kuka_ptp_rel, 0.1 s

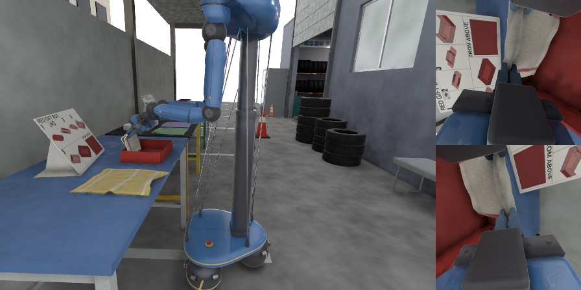R joints -29 -3 100 -20 -54 -54, 538 -34 936, 72 8 -69, 69 -6 72, 9. L joints -16 -5 101 0 -50 -82, 548 79 935, 69 -21 -69, -70 6 -72, 8. Torso joints 790. Base. Camera 97 1367 1232, -4 -96 -26, -100 3 3

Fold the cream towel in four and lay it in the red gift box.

R: GRIP(5.7)
L: GRIP(4.5)
